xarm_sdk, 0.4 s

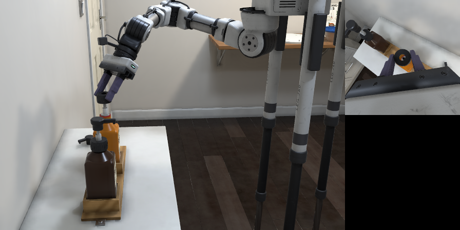R 757 209 251, 47 43 -77, 67 -75 -1, 41. Base. Camera 672 1371 619, -9 -93 -35, -99 10 0
arm.set_servo_cartesian([756.9, 209.5, 250.5, -179.6, -39.7, 41.5])
arm.set_gripper_position(321)
base.move(0.0, 0.0, 0.0)

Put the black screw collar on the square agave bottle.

arm.set_servo_cartesian([757.0, 209.3, 217.0, -179.6, -39.7, 41.5])
arm.set_gripper_position(245)
